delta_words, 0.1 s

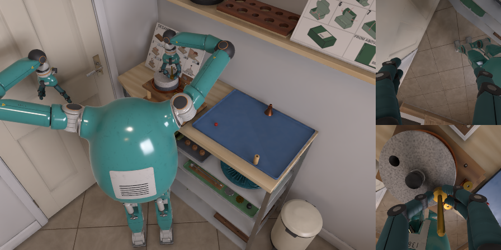R -90 988 1312, 0 100 0, 100 0 -2, 14, tips 0 -16 144, 12 14 146, -12 17 146. L -654 959 1091, 1 100 0, 97 -1 -25, 126, tips 0 75 145, 12 -74 147, -12 -74 147. Base. Camera 1198, 0 73 69, 100 0 0

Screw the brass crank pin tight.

R left 1 cw 28 close 14t500524487i500480491m500478490 L right 0 B500500500
